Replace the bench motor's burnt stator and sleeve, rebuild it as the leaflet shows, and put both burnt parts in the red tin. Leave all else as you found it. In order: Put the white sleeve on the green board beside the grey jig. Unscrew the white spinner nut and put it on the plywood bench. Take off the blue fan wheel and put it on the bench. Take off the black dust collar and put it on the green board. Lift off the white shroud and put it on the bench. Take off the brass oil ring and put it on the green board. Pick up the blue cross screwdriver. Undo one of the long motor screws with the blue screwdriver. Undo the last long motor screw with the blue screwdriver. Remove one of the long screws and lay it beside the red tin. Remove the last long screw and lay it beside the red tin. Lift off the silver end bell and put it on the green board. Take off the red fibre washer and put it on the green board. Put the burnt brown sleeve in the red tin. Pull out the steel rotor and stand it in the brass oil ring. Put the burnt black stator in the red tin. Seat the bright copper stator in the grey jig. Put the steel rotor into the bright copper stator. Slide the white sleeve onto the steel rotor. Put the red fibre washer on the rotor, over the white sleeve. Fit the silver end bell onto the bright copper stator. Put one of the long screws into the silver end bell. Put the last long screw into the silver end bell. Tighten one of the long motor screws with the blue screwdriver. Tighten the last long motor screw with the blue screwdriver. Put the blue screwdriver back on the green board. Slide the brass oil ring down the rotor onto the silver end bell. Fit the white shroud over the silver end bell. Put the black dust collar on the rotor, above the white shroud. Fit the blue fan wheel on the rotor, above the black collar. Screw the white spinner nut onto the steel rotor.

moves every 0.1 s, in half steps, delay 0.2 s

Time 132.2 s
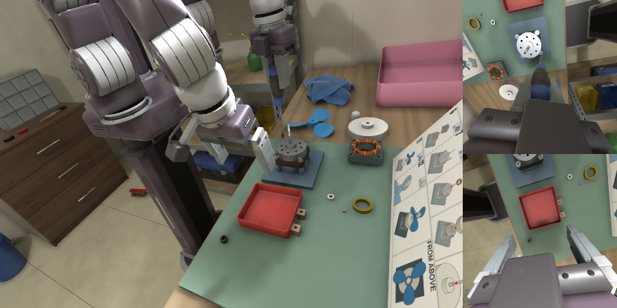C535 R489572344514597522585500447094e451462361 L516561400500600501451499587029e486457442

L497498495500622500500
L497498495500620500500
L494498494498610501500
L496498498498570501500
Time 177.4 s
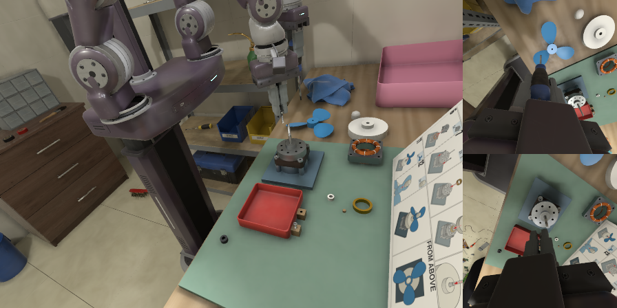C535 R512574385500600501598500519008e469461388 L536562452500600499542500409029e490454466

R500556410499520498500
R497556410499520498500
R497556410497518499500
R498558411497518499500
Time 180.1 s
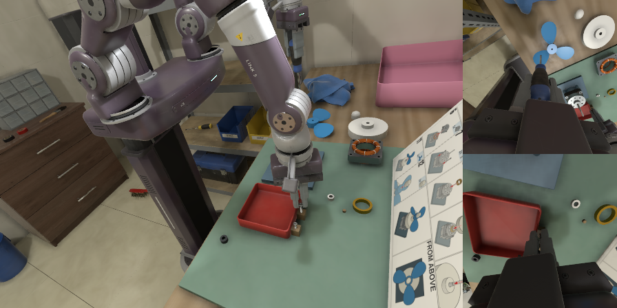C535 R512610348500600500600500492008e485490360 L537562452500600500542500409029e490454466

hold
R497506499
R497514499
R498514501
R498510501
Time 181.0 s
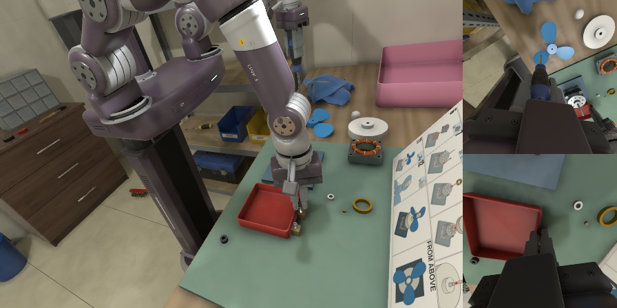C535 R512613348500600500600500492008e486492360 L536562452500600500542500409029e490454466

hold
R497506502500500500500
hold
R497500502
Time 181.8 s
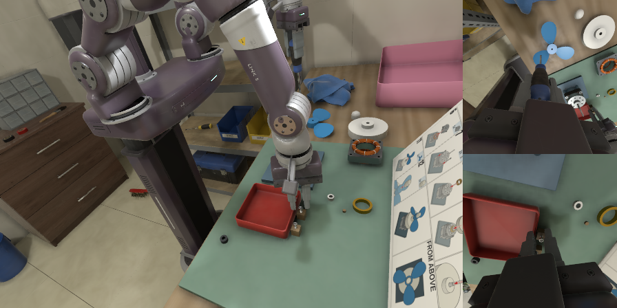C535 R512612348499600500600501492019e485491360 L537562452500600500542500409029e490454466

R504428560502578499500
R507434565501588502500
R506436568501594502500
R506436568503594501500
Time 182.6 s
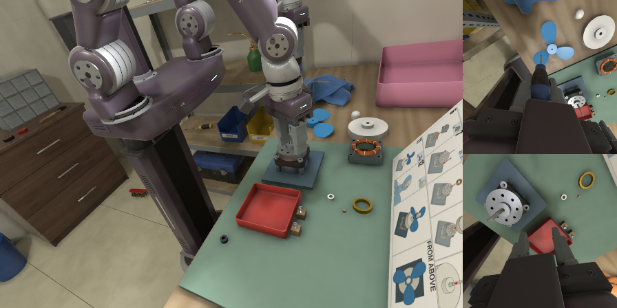C535 R514583371500600499536499407044e475467380 L537562452500600500542500409029e490454466

R504492569503594501500
R503502563502586499500
R500504541502554499500
hold
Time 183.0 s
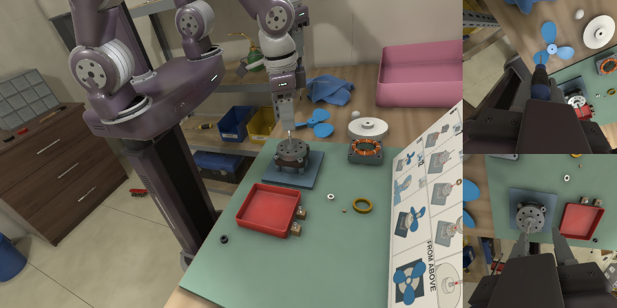C535 R516578385500600499469499405044e474466388 L537562452500600500542500409029e490454465

R498500501503504501500
hold
hold
R497534499
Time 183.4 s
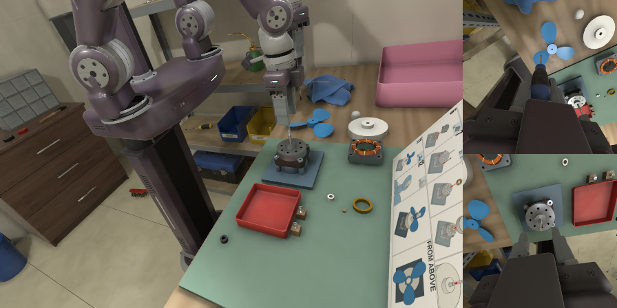C535 R516579388500600500454500411044e474466388 L537562452500600500542500409029e490454466

R497570499
R497586499499500498500
R497582499
R497560499
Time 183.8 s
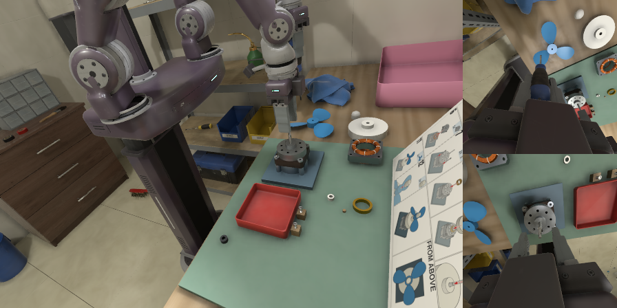C535 R516586388500600500454500411044e478471388 L536562452500600500542500409029e490454466

R497534499
R497512499
R497504499
hold
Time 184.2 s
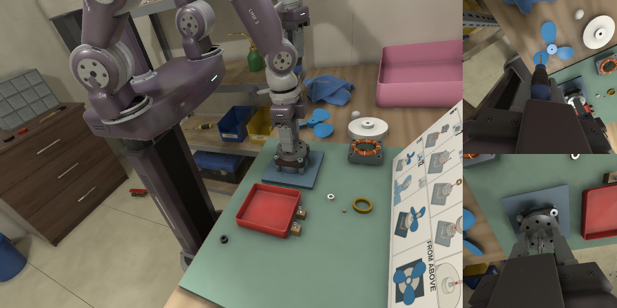C535 R516599388500600500454500411044e485480388 L537562452500600500542500409029e490454466

hold
R497498499500500500460
R497498499500500500460
R497498499500500500471
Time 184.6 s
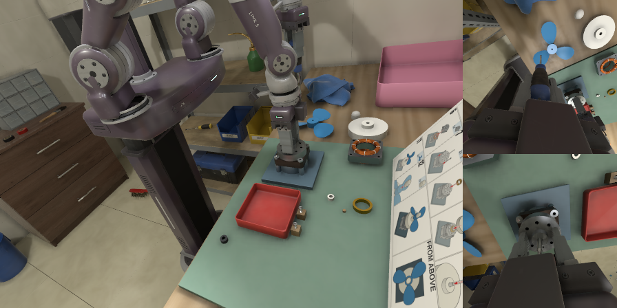C535 R516600388500600500454500411043e485480388 L537562452500600500542500409029e490454466

hold
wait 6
R497462499
R497424499
R497404499
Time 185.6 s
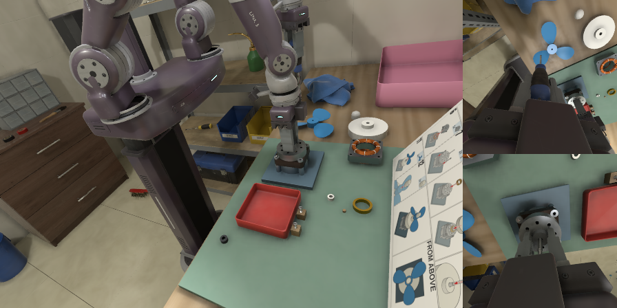C535 R516600388500600500454500411028e485480388 L537562452500600500542500409029e490454466

R496404500
R497406499
R501412493
R508444461
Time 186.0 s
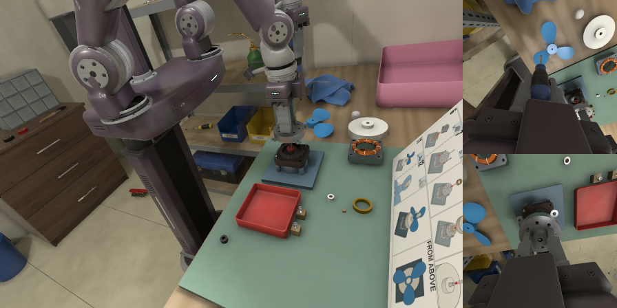C535 R516583388501600500454500411028e476468388 L536562452500600500542500409029e490454466

R513482426
R518518405
R516538399
R517552401
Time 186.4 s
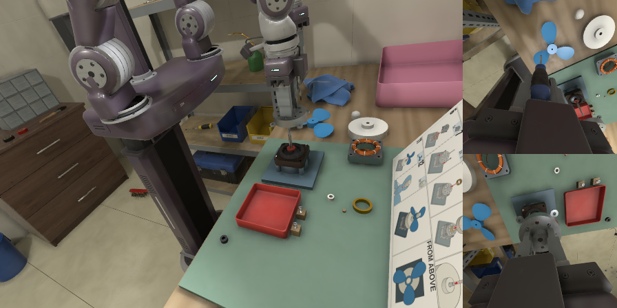C535 R518571380500600500454500411028e471463384 L537562452500600499542499409029e490454466

R516558406
R516560406
R517560408
R517560408
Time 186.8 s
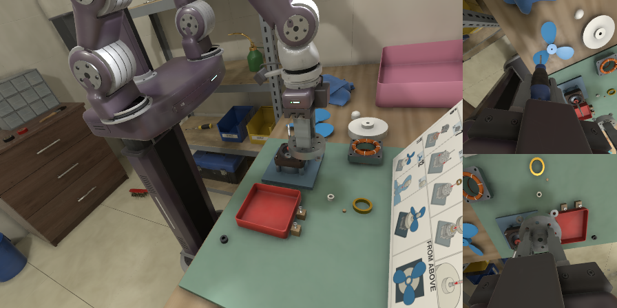C535 R522581360499600501454501411028e478472372 L537562452500600500542500409029e490454466

R516560406
R516560406496498498500
R515564409
R514572423
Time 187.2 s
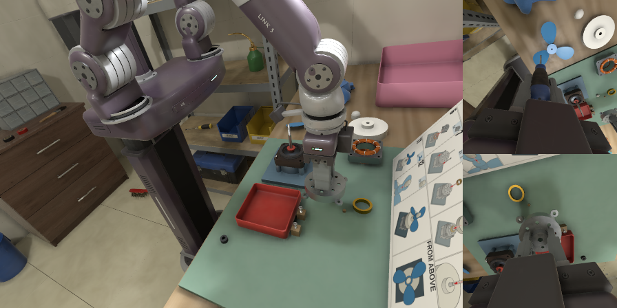C535 R526596338499600501454500411028e485489357 L537562452500600500542500409029e490454466

R510576441
R504552466
R500522488499500498500
R499512498
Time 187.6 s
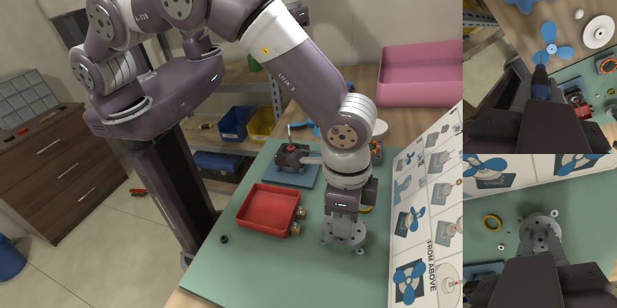C535 R528610324499600500455500411028e487502350 L537562452500600500542500409029e490454466

R498520504
R498516501
hold
hold
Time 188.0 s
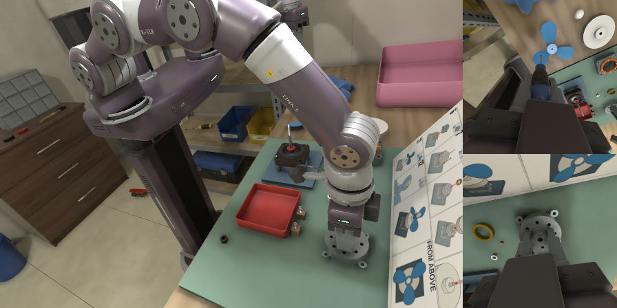C535 R529615323500600500455500411028e488507348 L536562452500600500542500409029e490454466

R498502501500500500511
hold
hold
hold
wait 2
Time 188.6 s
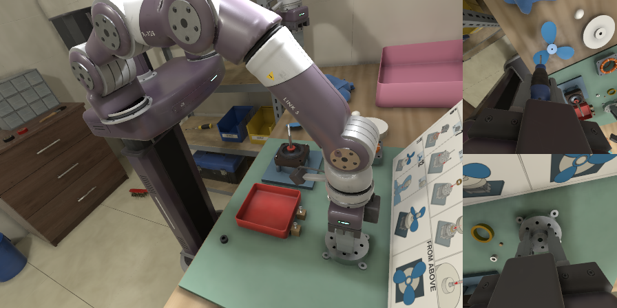C535 R529615323500600500455500411038e488508348 L537562452500600500542500409029e490454466

R498494501
R498464501
R498432505499500498495
R493424529
R487432558
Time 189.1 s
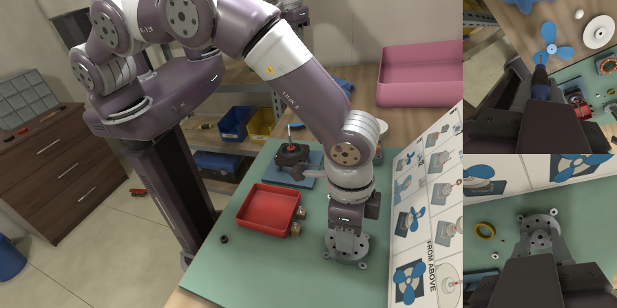C535 R529609323500600500455500411039e487502349 L537562452500600500542500409029e490454466

R483444579501500502500
R482454586
R482458590
R480456591
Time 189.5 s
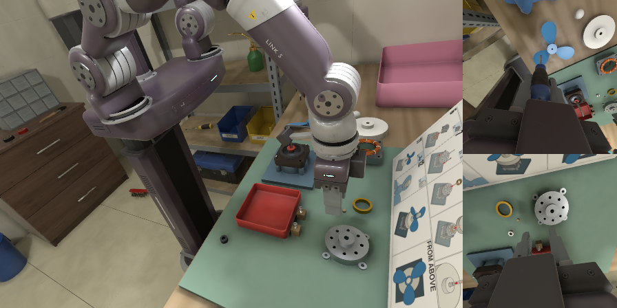C535 R526598335501600499455500411034e485490356 L536562452500600500542500409029e490454466

R479456592
R480456591
R479458592
R480458591
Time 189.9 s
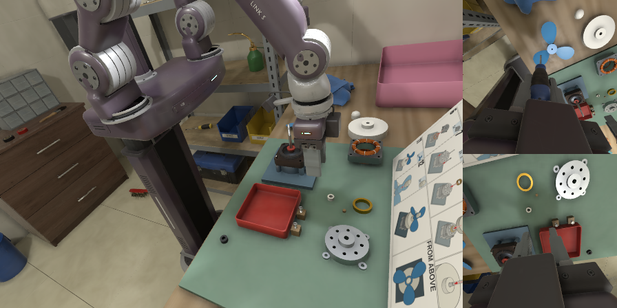C535 R523589354500600499455499411034e482479367 L537562452500600500542500409029e490454466

R481458593
R480460594
R478476595
R479492590e496484546 Le500502500
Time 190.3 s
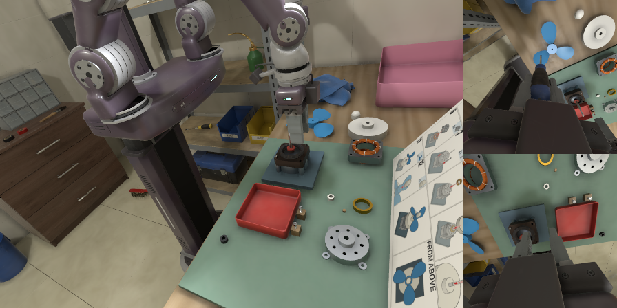C535 R519581373500600499455499411034e477470379 L537562452500600500542500409029e490454466

R487500558
R494500522
hold
R497498499
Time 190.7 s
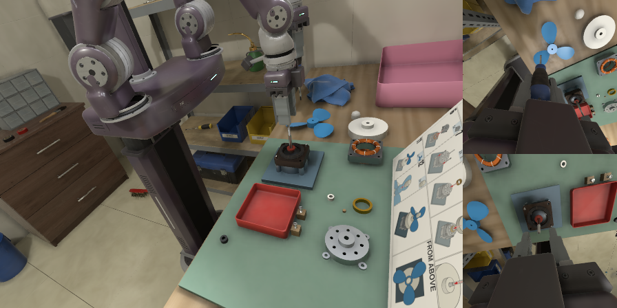C535 R516579388500600499455499411034e475466388 L537562452500600500542500409029e490454466

R496502500
R497524502
R498550501
R498564501
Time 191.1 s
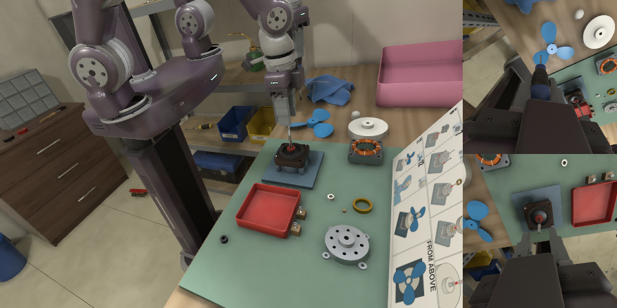C535 R516581388500600500455500411034e476467388 L536562452500600500542500409029e490454466

R497564499
R497564499
R497560499
R496546500
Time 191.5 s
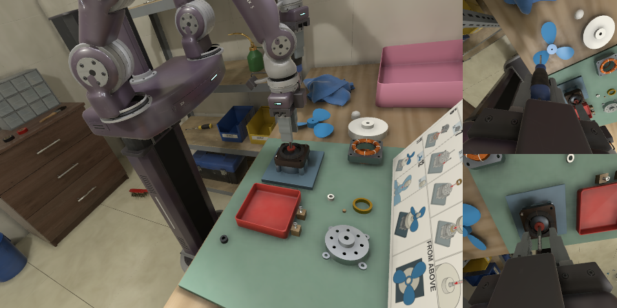C535 R516593388500600500455499411034e481474388 L537562452500600500542500409029e490454466

R497526499
R498512501
R498504501
hold
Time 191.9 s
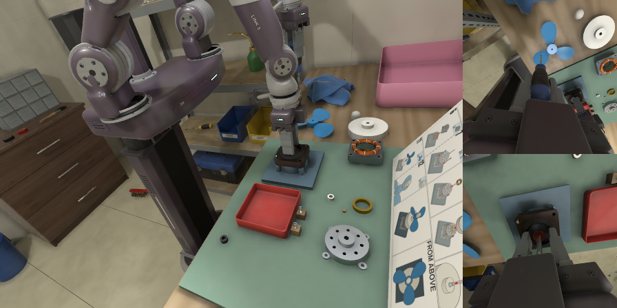C535 R516602388500600500455500411034e486481388 L537562452500600500542500409029e490454466

hold
R497498499500500500466
hold
hold
hold
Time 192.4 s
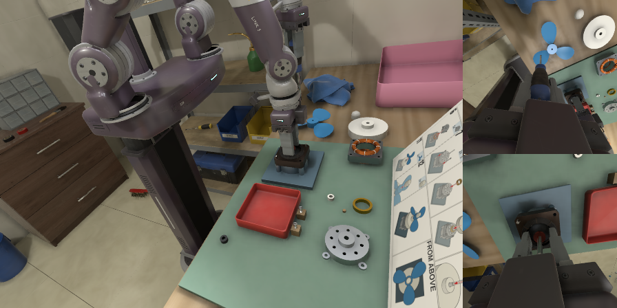C535 R516602388500600500455500411033e486482388 L537562452500600500542500409029e490454466

hold
hold
R497466499
R497432499
R497416499
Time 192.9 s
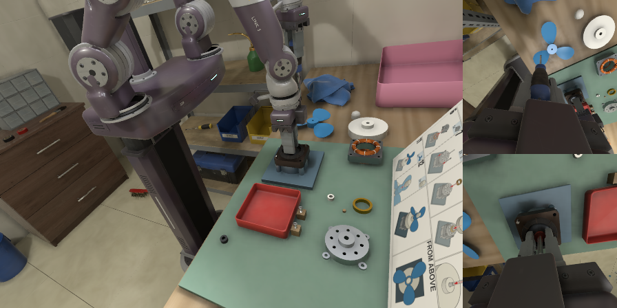C535 R516602388500600500455500411021e486482388 L537562452500600500542500409029e490454466

R497416499
R498416501
R503424498501502502500
R525466483501516502500
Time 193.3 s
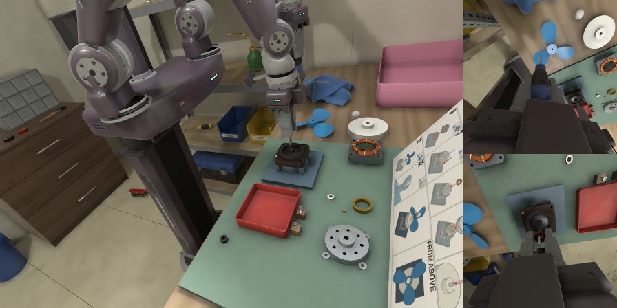C535 R516587388501600500455500411021e479471388 L536562452500600500542500409029e490454466

R550512470500528500500
R557552463500534500500
R558572465501532497500
R555580467501532497500
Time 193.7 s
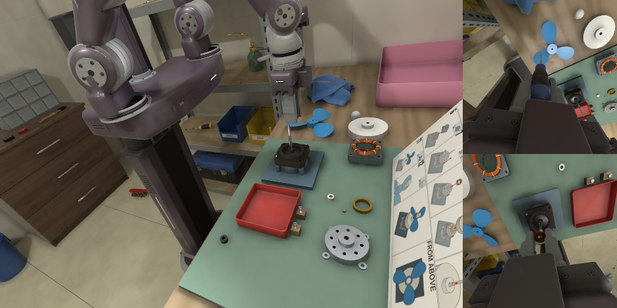C535 R523581384499600500443500418021e481472385 L536562452500600500542500409029e490454466

R552582466499532498500
R550582467498532497500
R550584470498530497500
R541590475498524497500
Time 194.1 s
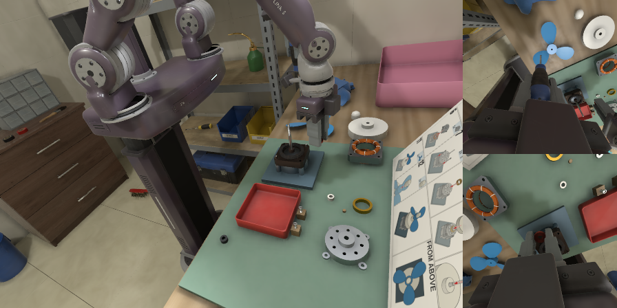C535 R533596378498600501428499431021e490485382 L537562452500600500542500409029e490454466

R527590483501516497500
R513558490
R502524496
R497512499
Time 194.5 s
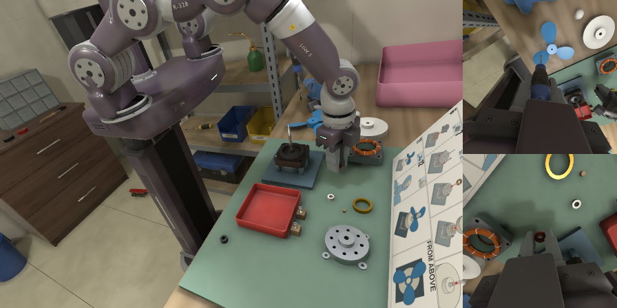C535 R542614372499600500417499445021e497504379 L537562452500600500542500409029e490454466

R496518500
hold
R500504500
R500500500499500498500
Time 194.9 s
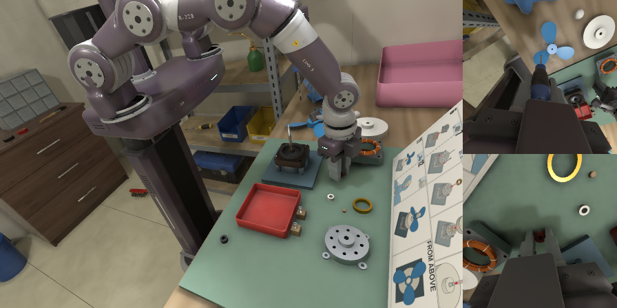C535 R542620372500600500416500445021e498509378 L536562452500600500542500409029e490454466

hold
hold
R497500499500500500510
R497500499500500500509
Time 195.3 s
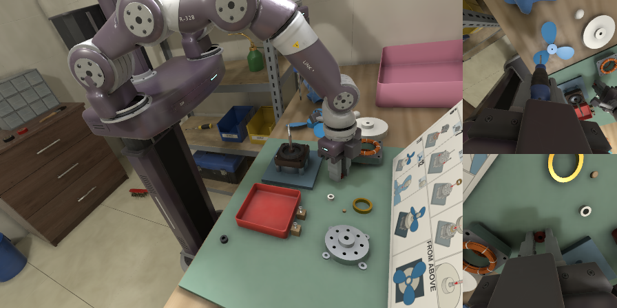C535 R542620372500600500416500445021e498509378 L537562452500600500542500409029e490454466

hold
hold
R500496500
R500476500
R497450502500500500491
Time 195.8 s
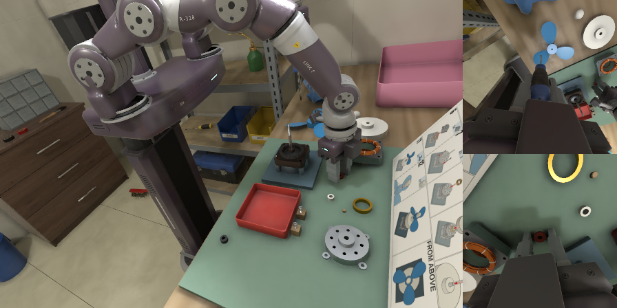C535 R542620372500600500416500445030e498509378 L537562452500600500542500409029e490454466

R484428509500494500500
R472418516500486500500
R460418523500478500500
R451422528500474500500
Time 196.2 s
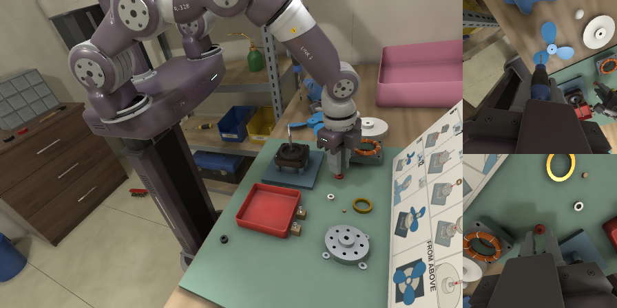C535 R541611373500600500417500444021e496501379 L537562452500600500542500409029e490454466

R448422530501472502500
R447422528501470502500
R448424530501470502500
R444426531499470503500
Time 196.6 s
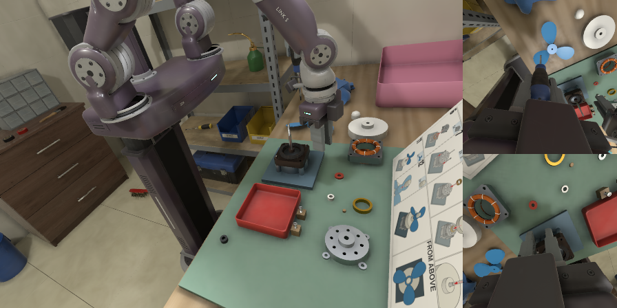C535 R531593379501600500430501429021e486479383 L537562452500600500542500409029e490454466

R437446535499468503500
R436468536501466502500
R455484523501476502500
R482494508
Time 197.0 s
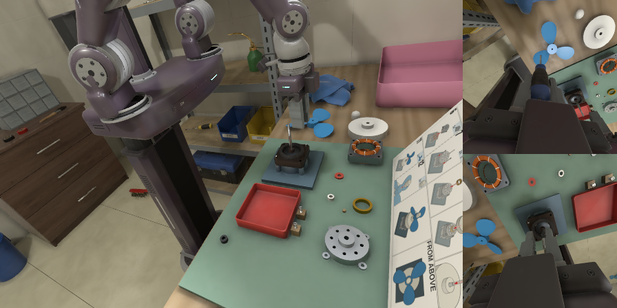C535 R521581385501600500445500416021e478469387 L537562452500600500542500409029e490454466

hold
hold
R498526501
R497554502
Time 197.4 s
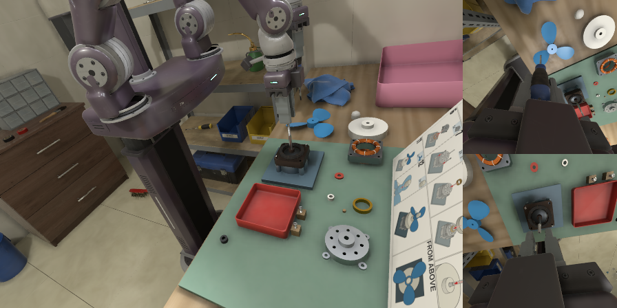C535 R516579388500600500455500411021e474466388 L537562452500600500542500409029e490454466

R496570500
R497570499
R497568499
R497564499
